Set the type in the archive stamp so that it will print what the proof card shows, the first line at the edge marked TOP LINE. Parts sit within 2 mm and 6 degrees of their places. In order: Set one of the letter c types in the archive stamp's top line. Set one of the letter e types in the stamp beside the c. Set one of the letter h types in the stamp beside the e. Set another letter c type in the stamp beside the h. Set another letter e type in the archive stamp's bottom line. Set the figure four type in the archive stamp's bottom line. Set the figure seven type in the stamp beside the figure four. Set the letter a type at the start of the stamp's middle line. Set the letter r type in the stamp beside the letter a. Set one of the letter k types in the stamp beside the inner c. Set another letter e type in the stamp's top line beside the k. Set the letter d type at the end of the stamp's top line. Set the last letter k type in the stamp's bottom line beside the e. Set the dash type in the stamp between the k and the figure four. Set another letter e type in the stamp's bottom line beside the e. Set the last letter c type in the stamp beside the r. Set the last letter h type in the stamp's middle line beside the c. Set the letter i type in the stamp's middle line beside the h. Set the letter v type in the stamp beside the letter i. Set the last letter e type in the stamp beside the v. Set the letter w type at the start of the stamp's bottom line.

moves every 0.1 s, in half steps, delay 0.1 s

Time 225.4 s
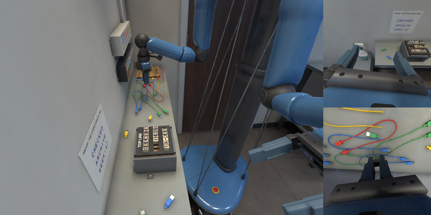C537 R477611464500600501524501403017e554574472 L542566286409542496503516599094e594574362

R506492391498548502500
R508494391498548500500
R514498393498548500500
R518500393496548499500
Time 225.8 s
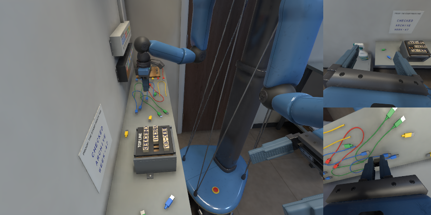C537 R480610440500600501487501401017e550574472 L542566286409542496503516599094e594574362

R527500397496550499500
R535498399498550502500
R542496398498548502500
R541492400496548501500
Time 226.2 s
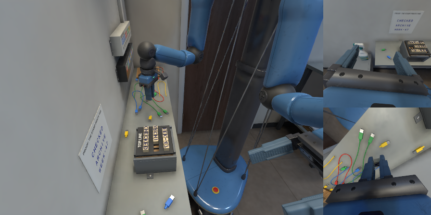C537 R486610417499600500452500412017e545574468 L542566286409542496503516599094e594574362

R531488398496548499500
R518484395496548499500
R508480391496548499500
R502482392498548498500
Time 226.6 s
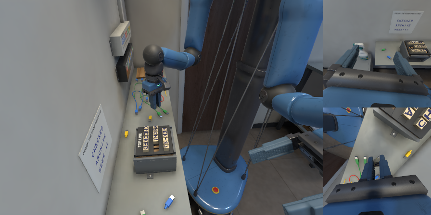C537 R493607395498600499423498436017e540573459 L542566286409542496503516599094e594574362

R500488392500548498500
R500492392500548498500
R502496394498548500500
R502498394498548500500
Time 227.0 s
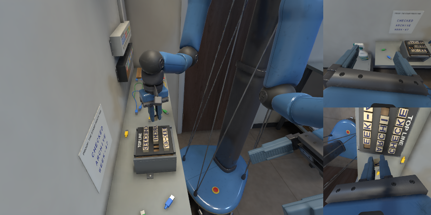C537 R493604371500600500405500468017e532567441 L542566286409542496503516599094e594574362

R500500400500540500500
R500502410500530500500
R500506431498516500500
R500506451
